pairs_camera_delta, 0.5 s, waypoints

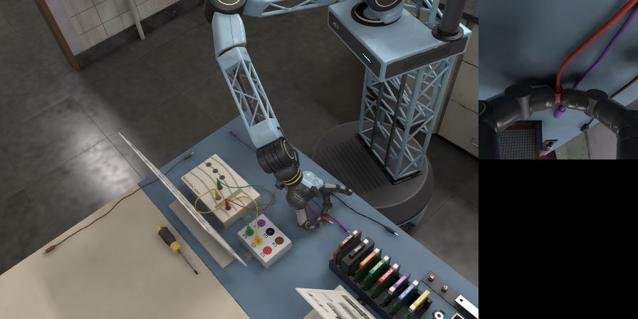R 254 175 1308, 56 67 49, 59 -74 34, 4, tips 0 -15 159, 30 109 169, 0 12 160, -30 107 170. Base. Camera 1157, -13 -63 -77

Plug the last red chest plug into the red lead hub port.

position x=-22 y=-31 z=-52 rotation rx=+3.3 ry=-9.7 rz=+5.6 grip=-4 thumb thumb_x=+0 thumb_y=+14 thumb_z=-9 index index_x=+0 index_y=-10 index_z=+6 middle middle_x=+0 middle_y=-21 middle_z=-13 ring ring_x=+0 ring_y=-8 ring_z=+5 | base forward=+0 left=+0 turn_left=+0.0
